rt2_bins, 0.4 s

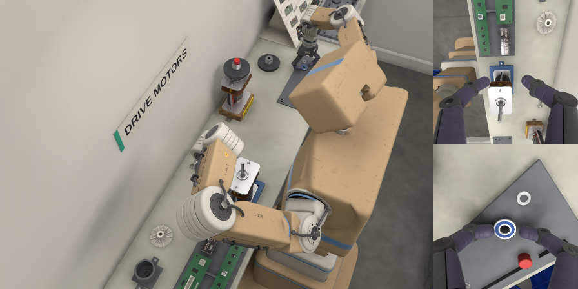R 285 -669 11, 0 0 -100, -70 -71 0, 32, tips 0 -23 130, 0 25 131. L 296 216 316, 0 0 -100, 100 1 0, 46, tips 0 31 146, 0 -31 146. Base. Camera 3 687 1388, 28 -49 -83, -89 -45 -4

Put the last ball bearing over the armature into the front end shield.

0 128 128 128 128 128 128 209 128 129 128 128 123 128 128 128 128 128 128 128 162 128 128 128 128 128 128 128 128 128
